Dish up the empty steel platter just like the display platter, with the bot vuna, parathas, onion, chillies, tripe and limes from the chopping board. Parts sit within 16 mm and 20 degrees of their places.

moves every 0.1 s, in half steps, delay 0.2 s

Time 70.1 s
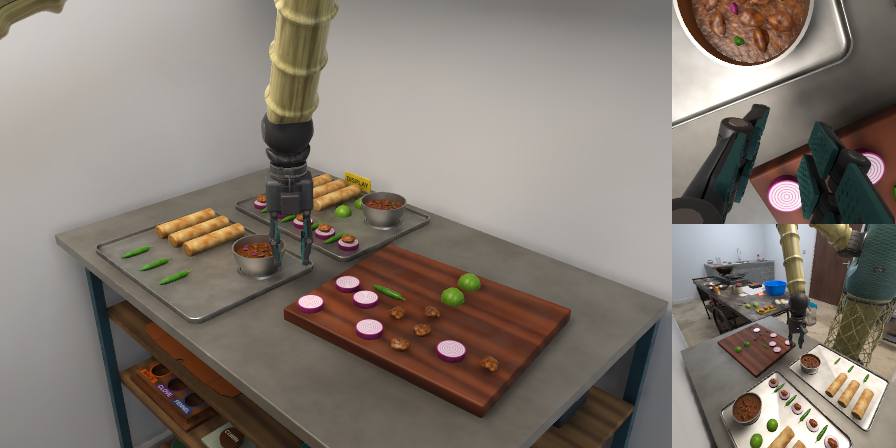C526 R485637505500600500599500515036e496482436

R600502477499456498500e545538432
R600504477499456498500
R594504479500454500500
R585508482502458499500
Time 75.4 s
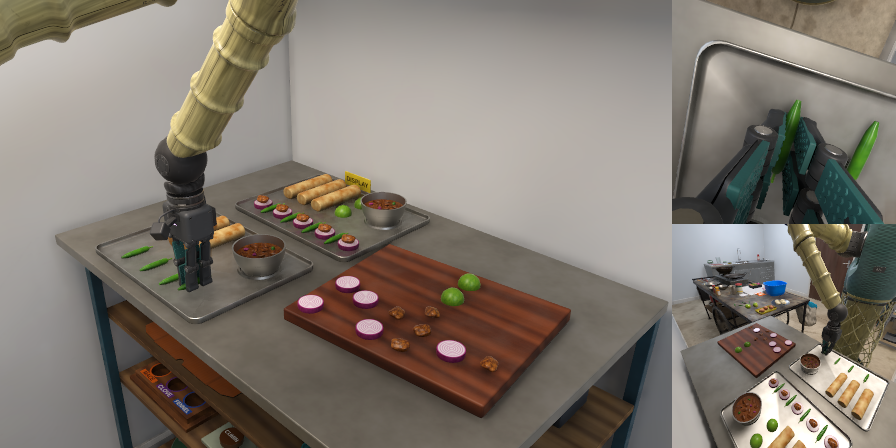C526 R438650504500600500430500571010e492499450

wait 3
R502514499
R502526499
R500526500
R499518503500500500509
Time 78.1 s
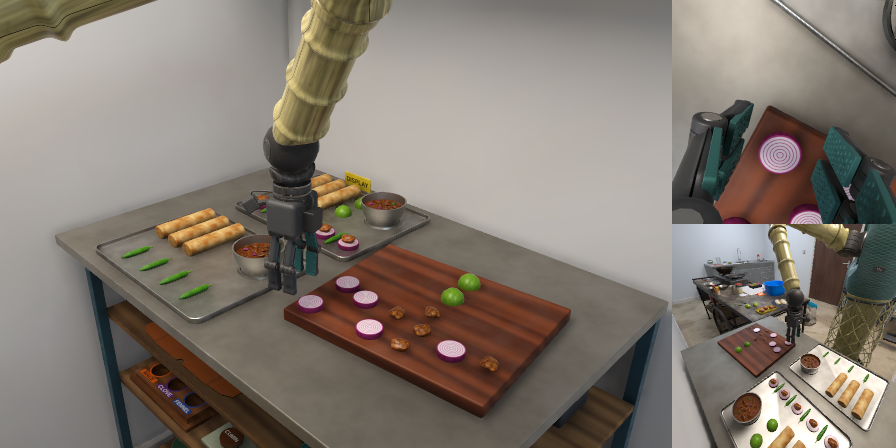C526 R487639487499600500552501586061e510491412

R511516496499516498500e500508506
hold
hold
hold
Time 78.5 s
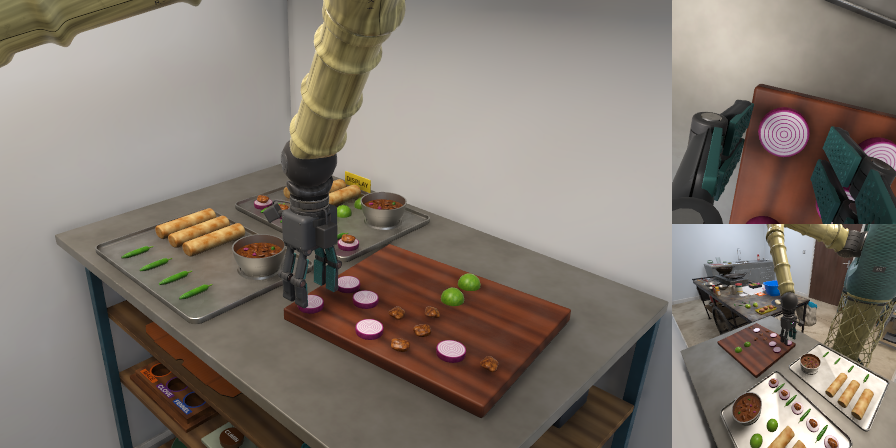C526 R493644486499600500569501573061e512494410

hold
R498500501
hold
R496500501
hold
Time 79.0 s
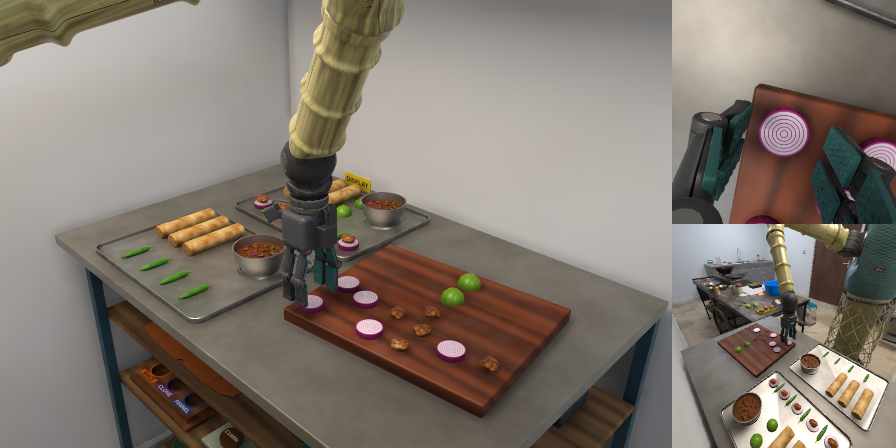C526 R492643486500600500568500573061e511494411

hold
hold
R500514500
R500528500
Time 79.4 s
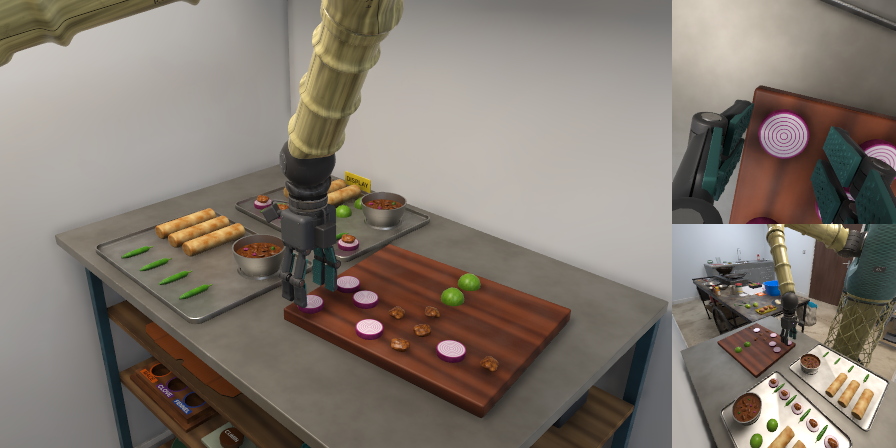C526 R492644486500600500568500573061e511494411

R500528500
R498520501
R498510501
hold
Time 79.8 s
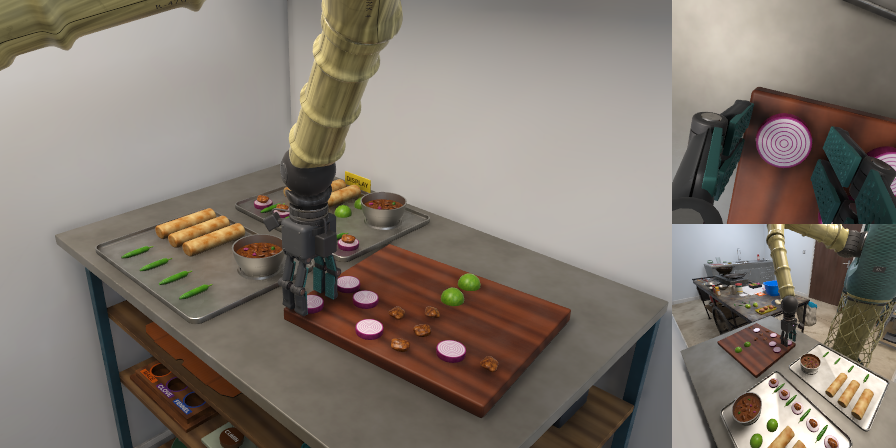C526 R492648486500600500568501573061e511496413

hold
R498498501500500500482
hold
hold
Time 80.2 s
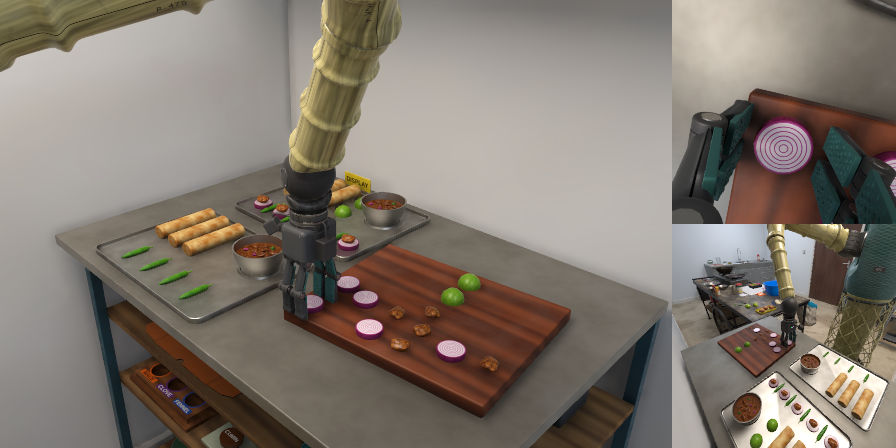C526 R492650486500600500568500573061e511497414

hold
R499498498
R498482501e502494489
R493464504e501480483
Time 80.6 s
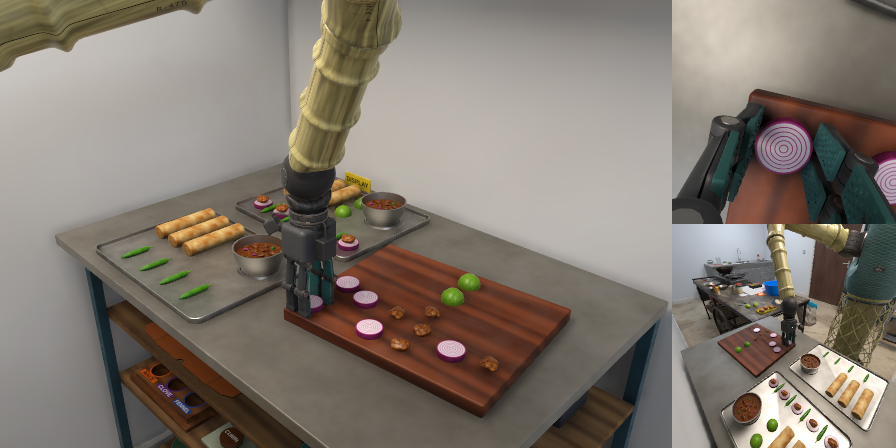C526 R492649486500600500568500573044e511497414

R475452515e492470496
R455452528e484466516
R434462543e476472542
R421476552e469480563
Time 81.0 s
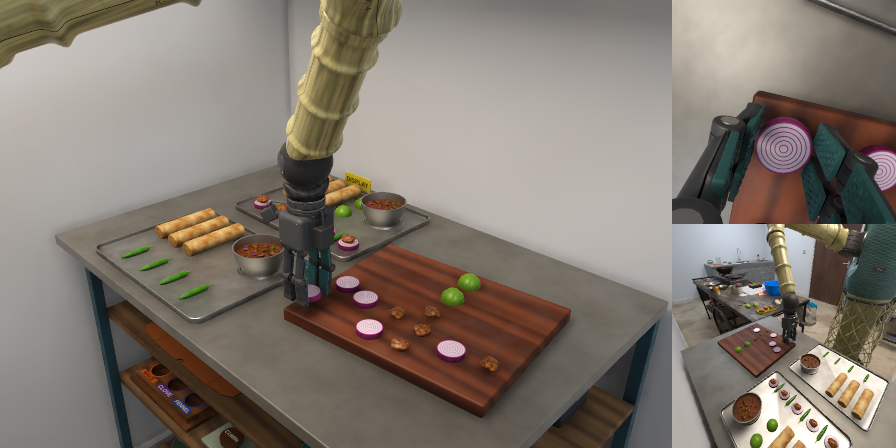C526 R490643487500600500568500573044e511493412

R411488555e466490573
R411496555e462496576
R411498555e459500577
R412498557e456502576
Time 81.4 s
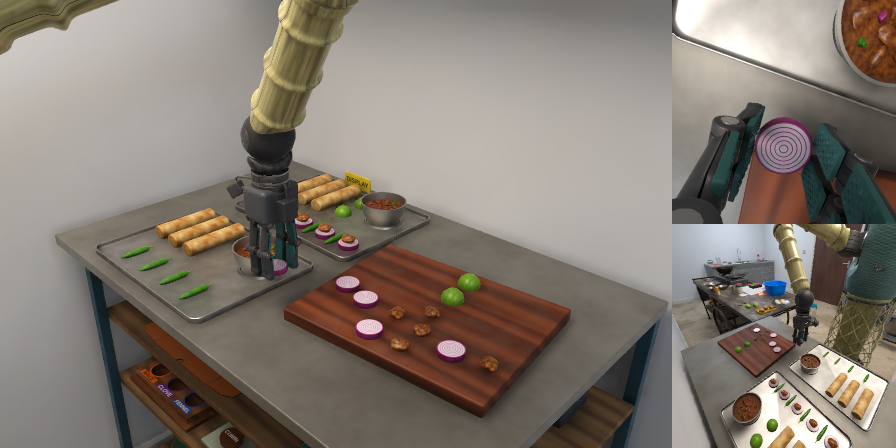C526 R473637498500600500568500573044e504488425

R410498558502498499500e454504575
R409500556e454506570
R413500555e452508569
R414498557e448508566
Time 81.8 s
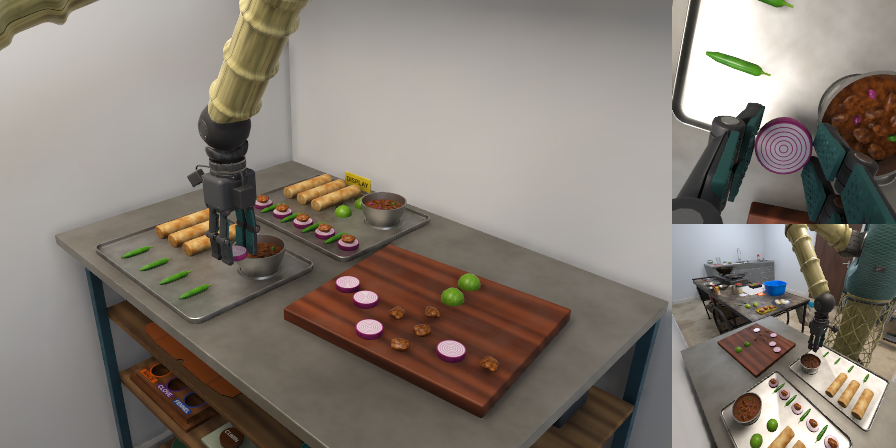C526 R454637510500600500568500573044e494488442

R412500557e446510565
R411500555e445512563
R412498557e443512562
R411500555e443514557
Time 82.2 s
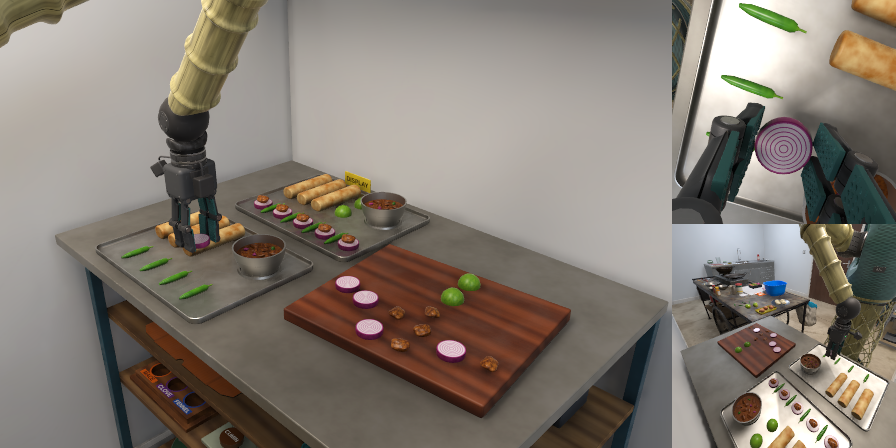C526 R434637523500600500568500574044e483490458

R411500555e441518556
R414502557500498500500e438520555
R413510555e438526553
R414520552e441534550
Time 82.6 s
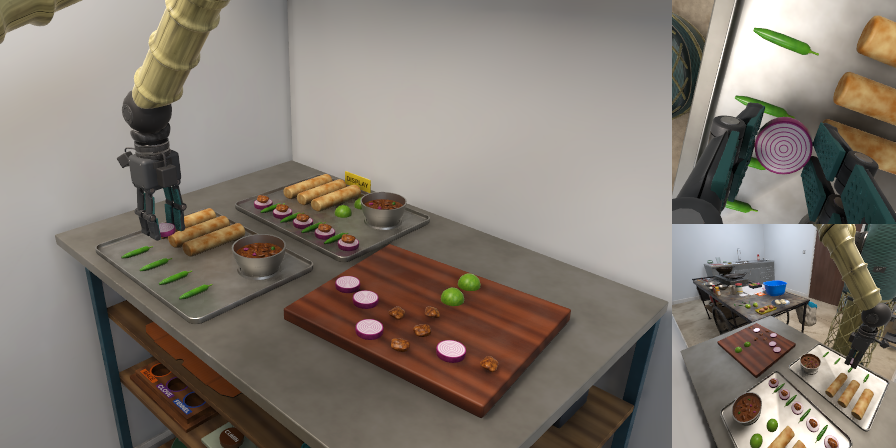C526 R415637535500600500568500574044e470494471

R429534545
R446544535
R468546519
R486540509
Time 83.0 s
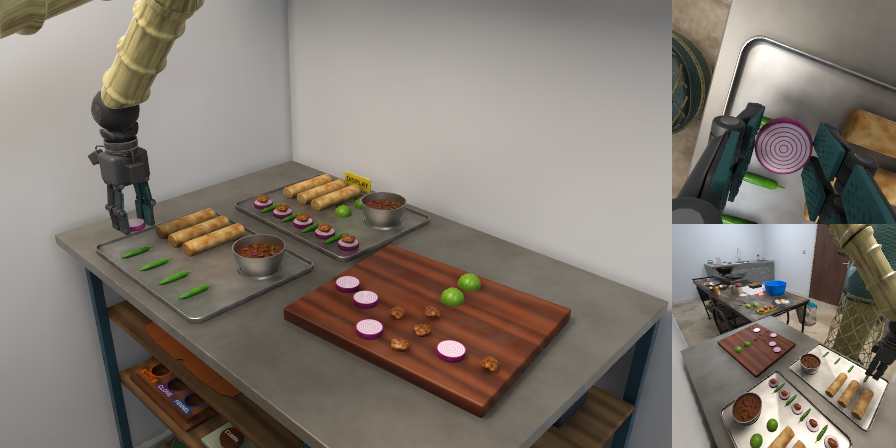C526 R396641547500600499567500574044e456501483

R497522503
hold
hold
hold
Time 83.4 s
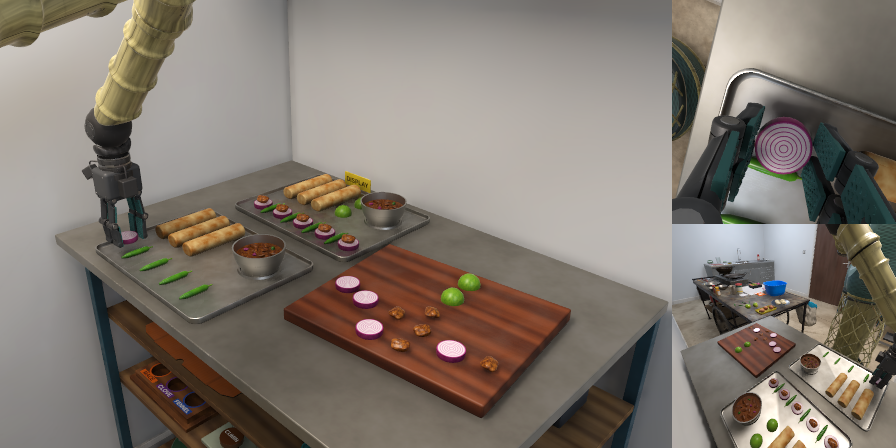C526 R392650550500600499567500574044e451508487

hold
hold
R501500497
R503498497
R502498499
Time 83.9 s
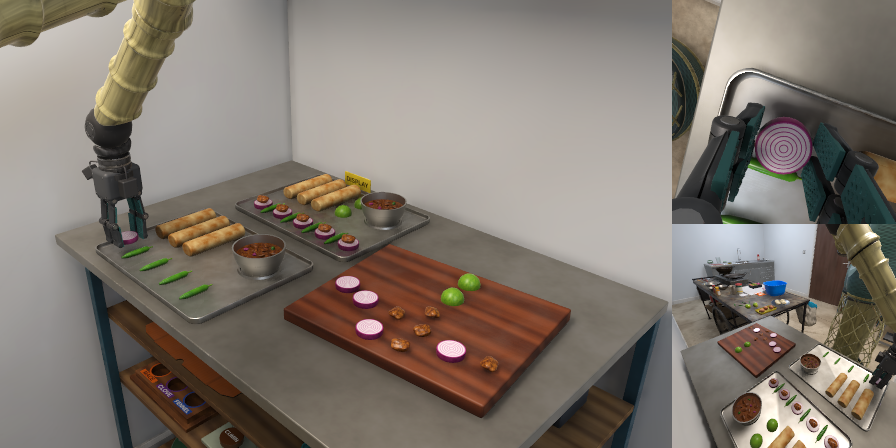C526 R392649550500600500567500574044e451508487

hold
hold
R498514501e503516501
R498528501
R498528501
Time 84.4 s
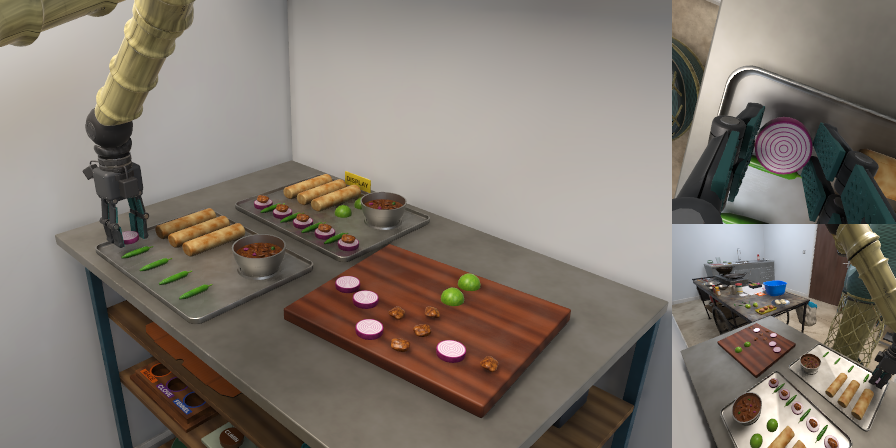C526 R392649550500600500567500574044e451507487

R498518501501500502509
R497510499
hold
hold
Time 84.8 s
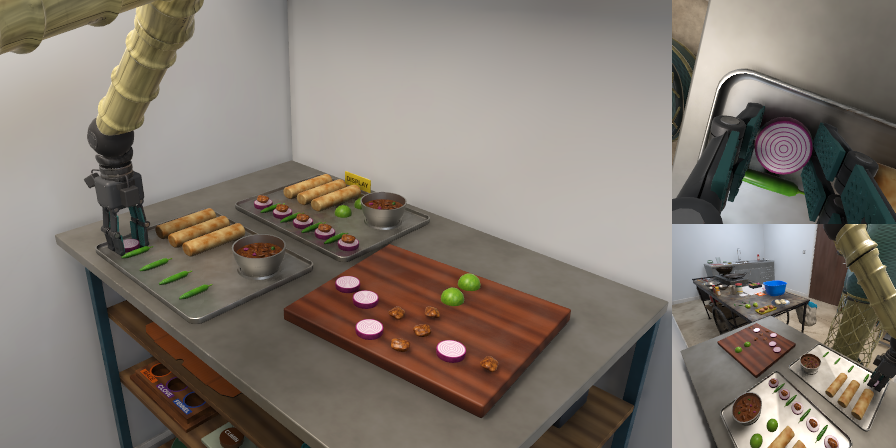C526 R392655550500600500567501574046e451512488

R500498500
R502482499
R504460499500500500508
R518442492e523454480
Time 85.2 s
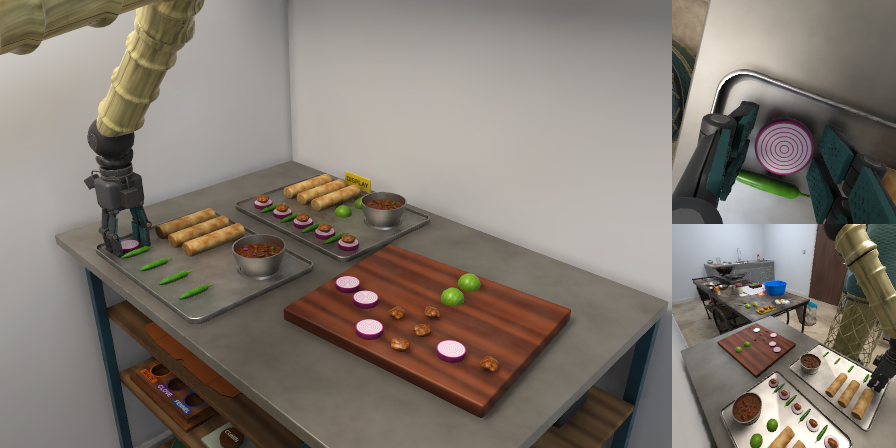C526 R392655550500600500567500574053e451512488

R537434485e540448468
R563444474500502500500e554454459
R585458465500504500500e565460449
R597476461500504500500e570472445
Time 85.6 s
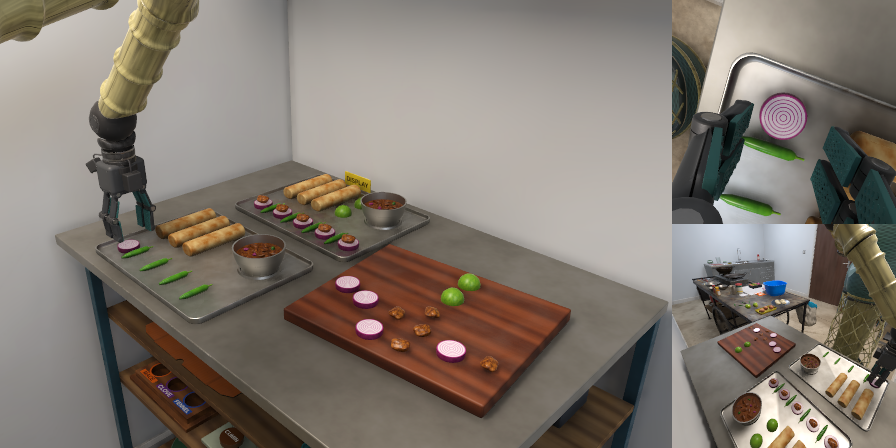C526 R396644548500600500567500574061e455503483

R600488460498504501500e568482445
R602496459498504501500e566488444
R600500460500504500500e563492443
R600502458499504498500e559496444
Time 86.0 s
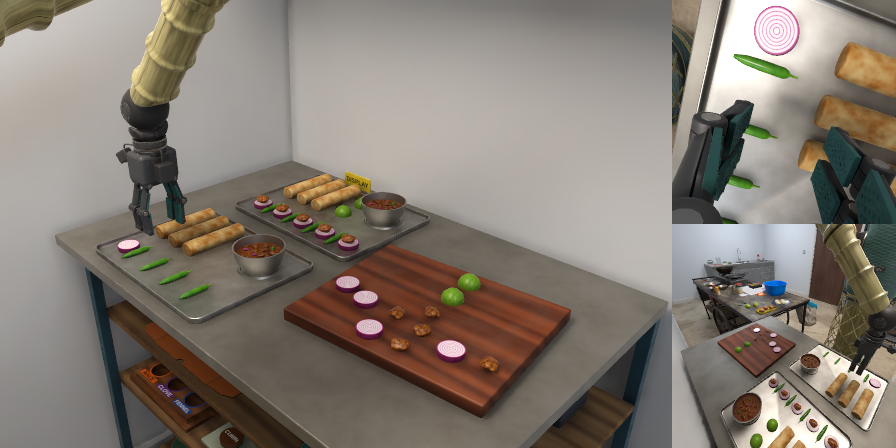C526 R417637540500600500569500572061e470496471

R600500460499504498500e557496443
R600500458e555496439
R600500460498504501500e555500437
R600500460e552500436
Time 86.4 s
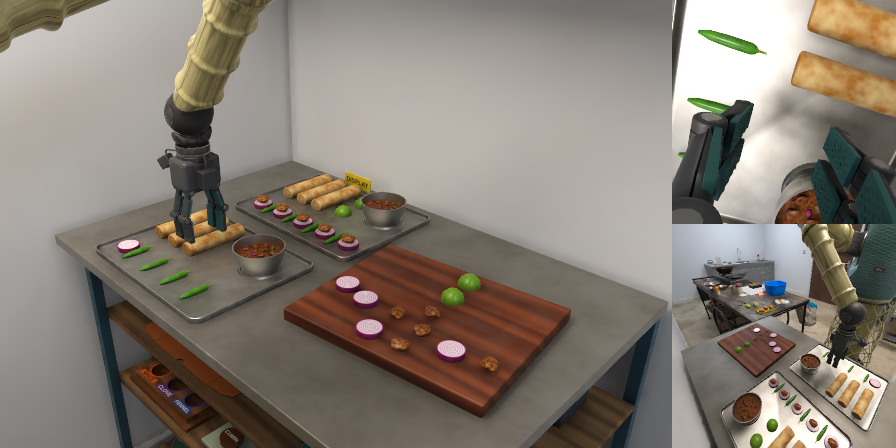C526 R439637531500600500571500570061e484494458

R600500460500504500500e550502435
R600500460499504498500e545502434
R600500458499504498500e541502435
R599498460500504500500e541506433
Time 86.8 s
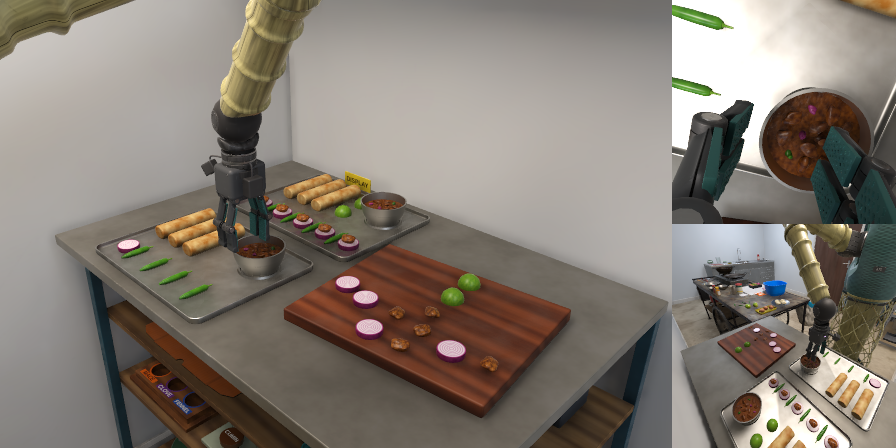C526 R462637522499600500573500568061e496494443

R600498460500504500500e539508434
R600502460499504498500e535510435
R599506460499504498500e531514441
R589512464e527520449
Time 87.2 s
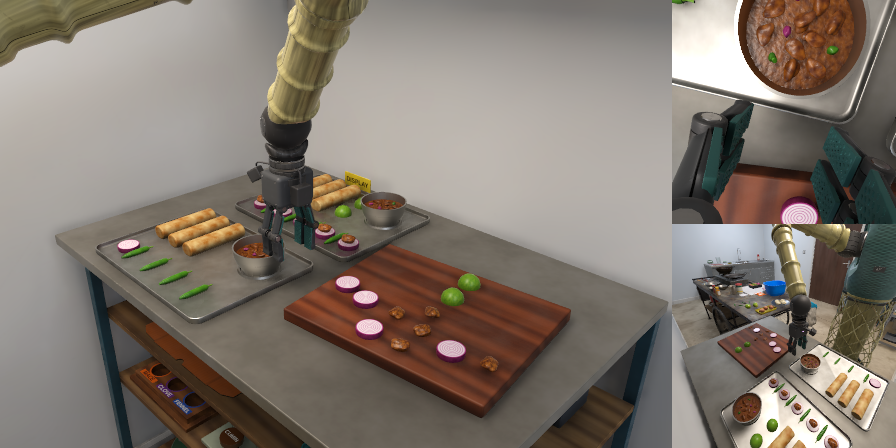C526 R484637512499600500575501566061e505496428

R578518469500504500500
R554524478
R532526487
R511518496
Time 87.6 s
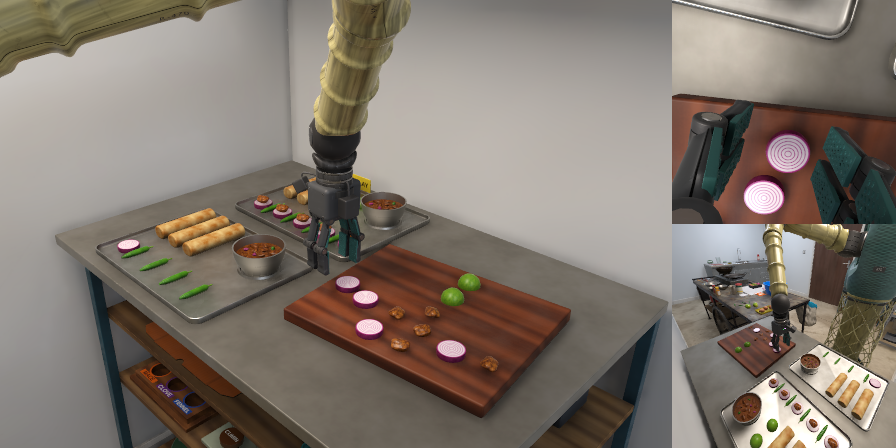C526 R504640504499600500577501564061e511500416

hold
hold
hold
hold
